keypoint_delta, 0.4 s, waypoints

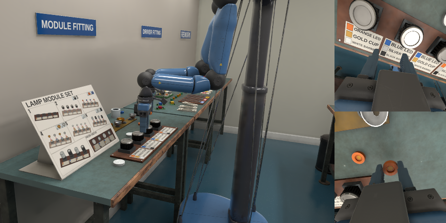R -93 448 1697, 0 100 0, 28 0 96, 33. L -90 415 1265, 0 100 0, 11 0 99, 49. Base. Camera 1314, 1 25 97, 100 -4 0

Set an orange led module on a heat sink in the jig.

R531473383508499507495499492 L500500499500500501500500501 B500500500
